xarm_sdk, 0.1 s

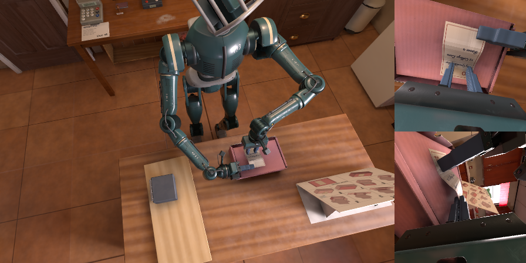R 574 47 961, 3 99 -14, 0 14 99, 0. L 496 74 953, 21 -1 -98, -4 -100 0, 28. Base. Camera 763 -243 1984, -39 7 -92, 22 98 -2
right.set_servo_cartesian([573.6, 46.8, 961.4, 98.1, 0.4, 178.3])
right.set_gripper_position(0)
left.set_servo_cartesian([496.4, 74.2, 952.7, 179.8, -12.2, -2.0])
left.set_gripper_position(220)
base.move(0.0, 0.0, 0.0)

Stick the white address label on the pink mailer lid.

right.set_servo_cartesian([574.8, 46.0, 961.7, 98.0, 0.3, 178.2])
left.set_servo_cartesian([495.7, 75.0, 946.4, 179.8, -11.8, -2.0])
base.move(0.0, -0.1, 0.0)
